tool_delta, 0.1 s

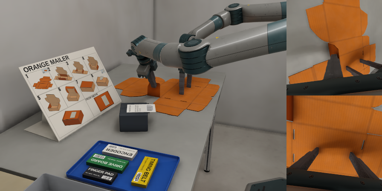R 226 497 1343, 0 100 0, 46 0 89, 110. L 49 440 1250, 24 86 45, 40 -51 76, 0. Base. Camera 1292, 0 37 93, 100 1 0

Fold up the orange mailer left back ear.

R499501511500500500501 L501530528512500500500 B500500500
